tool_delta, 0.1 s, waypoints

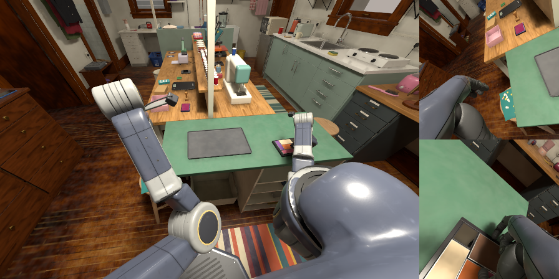R 505 597 527, -8 100 0, 98 8 18, 36, tips 15 12 112, 15 81 112, 6 45 63, -11 43 56, -22 42 51. L -208 345 348, 0 100 0, 45 0 -89, 96, tips 15 12 123, 21 -106 124, 4 -106 125, -13 -107 122, -28 -104 102. Camera 617, 0 71 70, 100 0 0

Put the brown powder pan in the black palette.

R500500503500499500502t500499500i500500500m500500501r500500500l501500500 L500500500
